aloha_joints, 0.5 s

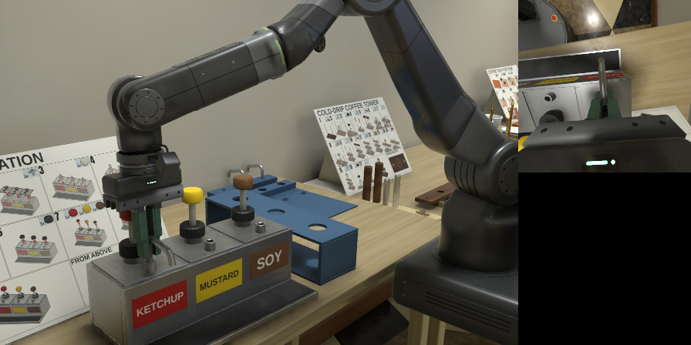R joints -66 50 59 5 72 -112, 357 540 156, -8 1 -100, 7 100 0, 9. Torso joints 439. Base. Camera -300 997 503, 66 -70 -28, -73 -69 1
[-1.144, 0.881, 1.030, 0.086, 1.258, -1.955, 0.08, 0.439, 0.000, 0.000, 0.000]

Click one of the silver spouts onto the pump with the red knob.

[-1.144, 0.874, 1.039, 0.085, 1.256, -1.954, 0.27, 0.438, 0.000, 0.000, 0.000]
